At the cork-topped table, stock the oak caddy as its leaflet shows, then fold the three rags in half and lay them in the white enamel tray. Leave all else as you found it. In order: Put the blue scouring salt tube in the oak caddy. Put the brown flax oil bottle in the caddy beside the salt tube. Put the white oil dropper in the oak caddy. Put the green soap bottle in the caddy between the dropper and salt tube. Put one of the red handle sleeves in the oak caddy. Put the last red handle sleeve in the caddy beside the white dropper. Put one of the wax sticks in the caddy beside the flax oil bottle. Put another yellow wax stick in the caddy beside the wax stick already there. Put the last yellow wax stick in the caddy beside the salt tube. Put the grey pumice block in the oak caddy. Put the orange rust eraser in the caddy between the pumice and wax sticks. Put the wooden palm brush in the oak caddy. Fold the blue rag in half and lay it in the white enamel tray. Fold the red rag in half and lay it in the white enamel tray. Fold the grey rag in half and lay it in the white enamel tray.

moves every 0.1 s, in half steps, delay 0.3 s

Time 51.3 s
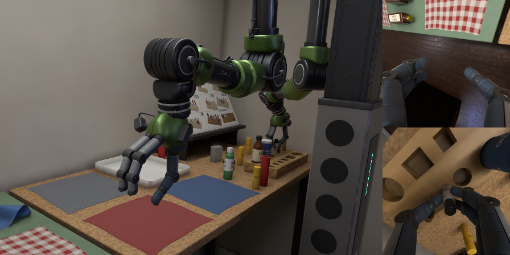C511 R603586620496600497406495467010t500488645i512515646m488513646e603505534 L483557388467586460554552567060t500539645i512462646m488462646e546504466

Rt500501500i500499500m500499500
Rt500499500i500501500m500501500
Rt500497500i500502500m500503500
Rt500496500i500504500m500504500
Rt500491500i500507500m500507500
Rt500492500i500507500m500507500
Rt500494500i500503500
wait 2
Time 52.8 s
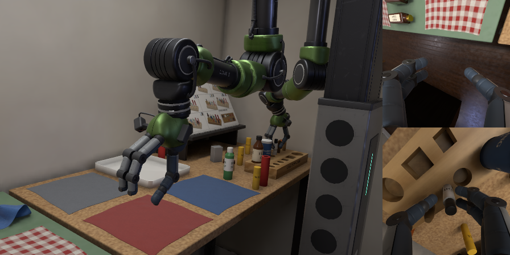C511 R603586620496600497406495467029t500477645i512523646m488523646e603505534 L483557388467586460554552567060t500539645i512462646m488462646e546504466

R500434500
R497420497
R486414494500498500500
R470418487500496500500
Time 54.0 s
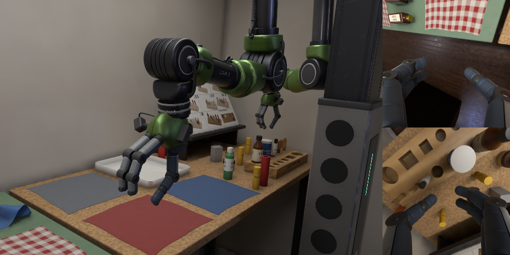C511 R585563613498600498411497455030t500476645i512523646m488523646e608504528 L483557388467586460554552567060t500539645i512462646m488462646e546504466

R424494443501468501500m500501500
R427496437501466501500t500498500m500502500
R434498430500466500500i500501500
R438498426500466500500i500502500
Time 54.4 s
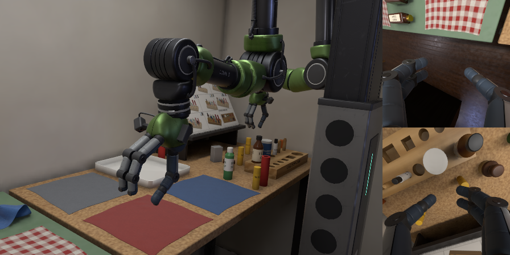C511 R572562605499600499419498441034t500474645i512525647m488525646e612504528 L483557388467586460554552567060t500539645i512462646m488462646e546504466

R446500422500468500500t500499500
R450502418500468500500t500499500m500501500
R455502415500468500500t500499500
R457502413499470501500t500499500i500501500m500502500
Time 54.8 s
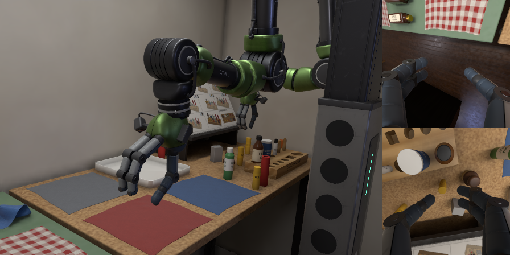C511 R561562593500600499432499426037t500473645i512527647m488526646e618503529 L483557388467586460554552567060t500539645i512462646m488462646e546504466

R458502412499472501500t500499500m500501500
R458502412500474500500
R457502413500474500500
R457506413500476500500
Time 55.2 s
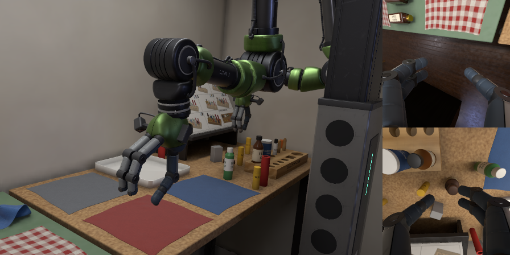C511 R554562579500600500446500416039t500471645i512528647m488528646e624502532 L483557388467586460554552567060t500539645i512462646m488462646e546504466

R457516416499478501500
R461528420499480501500
R469550438
R481568457
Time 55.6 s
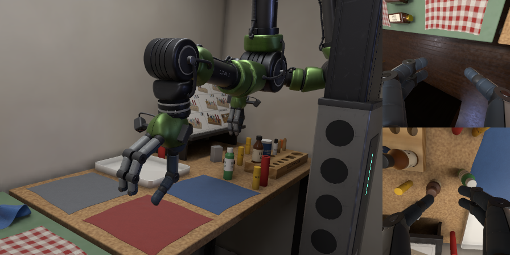C511 R546563564500600501459501409039t500471645i512528647m488528646e625502538 L483557388467586460554552567060t500539645i512462646m488462646e546504466

R489574477
R497566489
R501550496
R501534499500498500500
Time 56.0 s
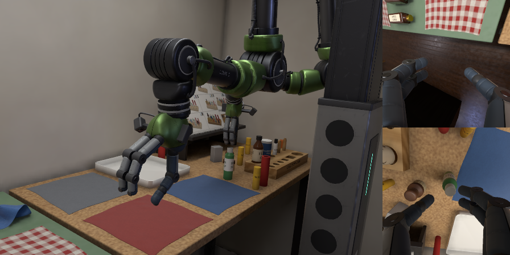C511 R543572557500600501463501407039t500471645i512528647m488528646e621503541 L483557388467586460554552567060t500539645i512462646m488462646e546504466

R501518501
hold
hold
Rt500504500i500496500m500496500
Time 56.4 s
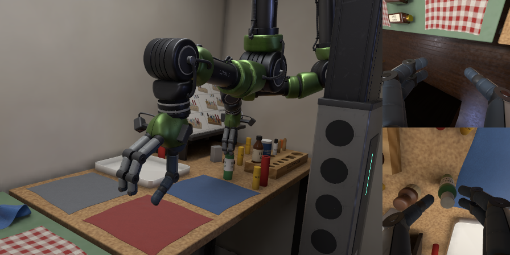C511 R543579556501600501464501407039t500471645i512528647m488528646e620503542 L483557388467586460554552567060t500539645i512462646m488462646e546504466

Rt500505500i500495500m500495500
Rt500505500i500495500
Rt500505500i500495500m500495500
Rt500505500i500495500m500495500
Rt500505500i500495500m500495500
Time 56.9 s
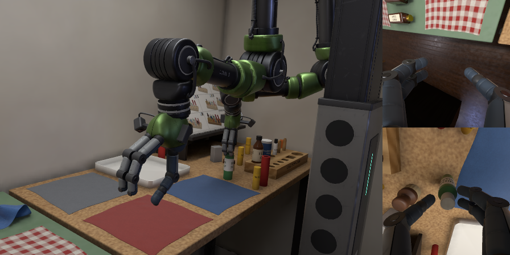C511 R543580556500600501464501407032t500475645i512524647m488524646e620503542 L483557388467586460554552567060t500539645i512462646m488462646e546504466

Rt500505500i500495500m500495500
Rt500505500i500495500m500495500
Rt500505500i500495500m500495500
Rt500501500i500499500m500499500
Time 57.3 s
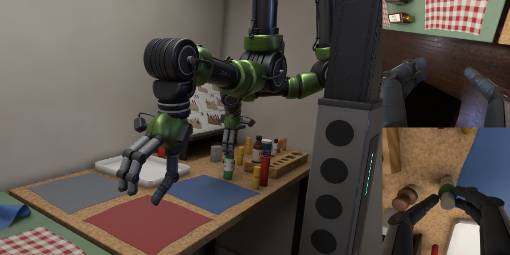C511 R543579556500600501464501407021t500481645i512519647m488519646e620503542 L483557388467586460554552567060t500539645i512462646m488462646e546504466

Rt500505498i500496498m500496498
Rt500507497i500494498m500495498
Rt500508497i500494498m500494498
Rt500508497i500493498
Rt500509496i500493497m500493497
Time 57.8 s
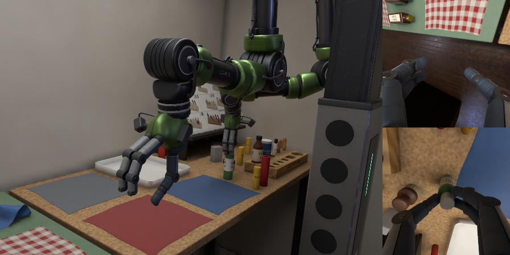C511 R543579556500600501464501407015t500484645i512516647m488517647e620503542 L483557388467586460554552567060t500539645i512462646m488462646e546504466

Ri500492497m500492497
Rt500510496
hold
Rt500511496i500490497m500490497
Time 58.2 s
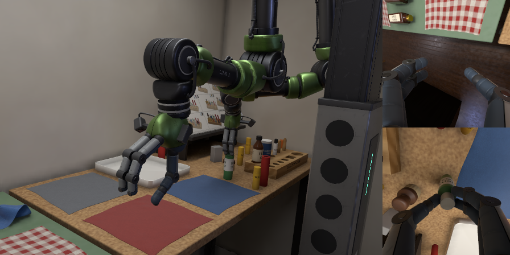C511 R543579556500600500464500407014t500485645i512516646m488517646e620503542 L483557388467586460554552567060t500539645i512462646m488462646e546504466

R503498500
R501492499
R500482500
R500466500
R500448500
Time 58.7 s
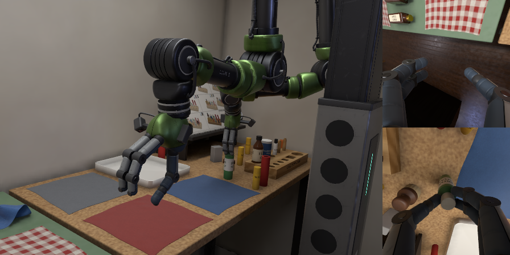C511 R543579556500600500464500407013t500485645i512516646m488516646e620503542 L483557388467586460554552567060t500539645i512462646m488462646e546504466

R501430499
R501418501
R503414503
R507414513
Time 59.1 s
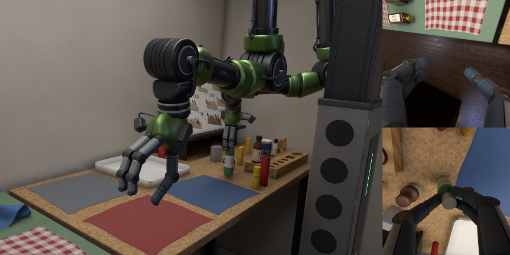C511 R543574556500600501464501407013t500486645i512515647m488516647e621503542 L483557388467586460554552567060t500539645i512462646m488462646e546504466

R511418523
R515426538500504500500
R521440553500508500500
R526454567500512500500
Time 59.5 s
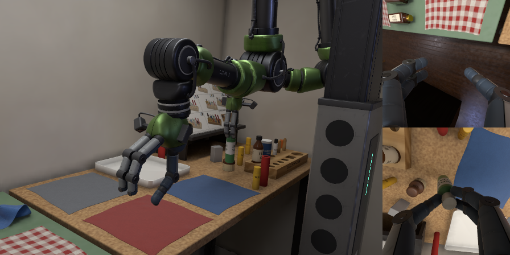C511 R543560557500600501464501407013t500486645i512515647m488516647e623503541 L483557388467586460554552567060t500539645i512462646m488462646e546504466

R532470575500514500500
R533482579500516500500
R535490581500516500500
R535492581500518500500
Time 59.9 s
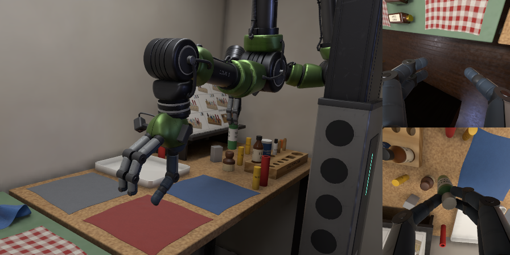C511 R546550566500600500460500408013t500486645i512515647m488516647e624502537 L483557388467586460554552567060t500539645i512462646m488462646e546504466

R537492581500518500500
R539492580500520500500
R542494580500520500500
R545494577501520501500
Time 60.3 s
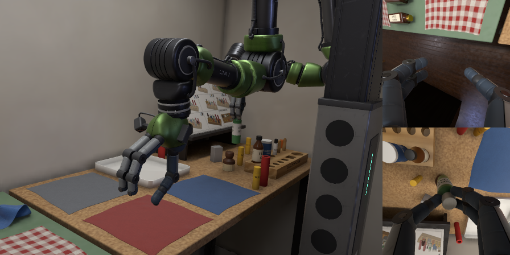C511 R552548581500600499450499413013t500486645i512515647m488516647e622503532 L483557388467586460554552567060t500539645i512462646m488462646e546504466

R549496575501522501500
R552496573500522500500
R553496571500522500500
R555496570500522500500
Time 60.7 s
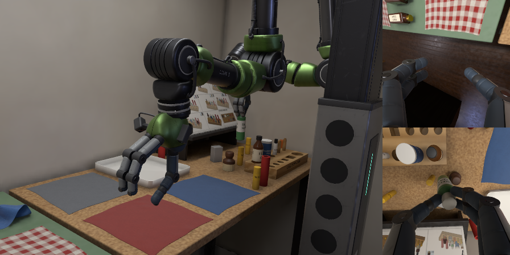C511 R558547592499600498442498419013t500486645i512515647m488516647e618503529 L483557388467586460554552567060t500539645i512462646m488462646e546504466

R556496568500520500500
R559498566500520500500
R565498560500520500500
R572500547501522499500
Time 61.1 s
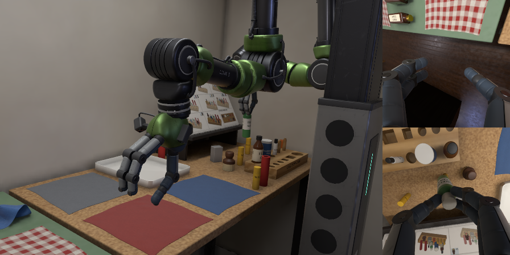C511 R566547604498600498432497427013t500486645i512515647m488516647e612504529 L483557388467586460554552567060t500539645i512462646m488462646e546504466

R579502532501520499500
R585502512500520500500
R588504495500516500500
R582504487500514500500
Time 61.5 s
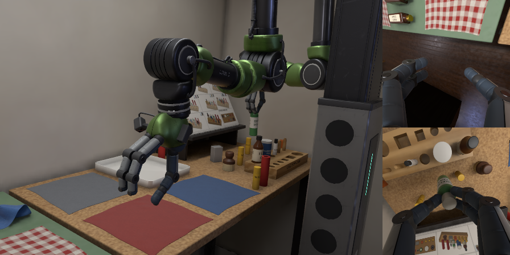C511 R577547614498600497424497435013t500486645i512515647m488516647e608504530 L483557388467586460554552567060t500539645i512462646m488462646e546504466

R572506482501510499500
R554504486501508499500
R538502488
R521500493
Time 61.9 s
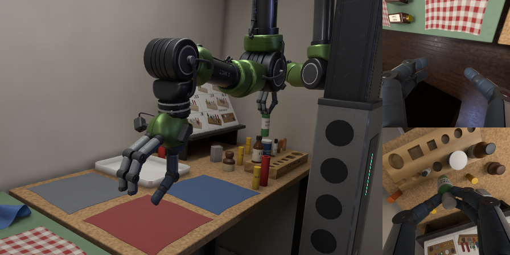C511 R592548613497600497418496443013t500486645i512515647m488516647e608503524 L483557388467586460554552567060t500539645i512462646m488462646e546504466

R511500494
hold
hold
hold
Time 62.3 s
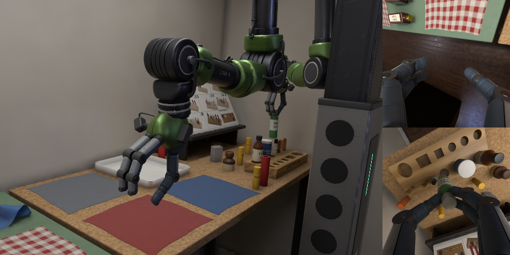C511 R596548612497600498417497444013t500486645i512515647m488516647e608503521 L483557388467586460554552567060t500539645i512462646m488462646e546504466

R501500501499502501500
R501502501499504501500
R503506500496508504500
R503510500494512506500
R504512501493516507500
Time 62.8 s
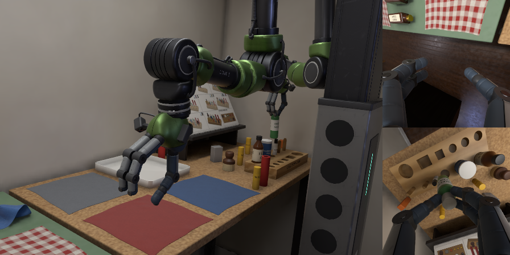C511 R597549612497600497417496445013t500486645i512515647m488516647e607503522 L483557388467586460554552567060t500539645i512462646m488462646e546504466

R504516501493518507500
R504528501496514507500
R503544500
R501556499497504503500
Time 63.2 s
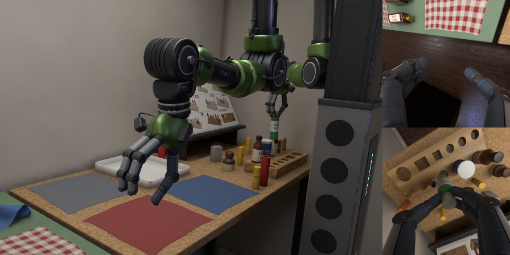C511 R597550612494600495413492451013t500486645i512515647m488516647e606503524 L483557388467586460554552567060t500539645i512462646m488462646e546504466

R501560499499502501500
R501558499
R501552499
R501540499
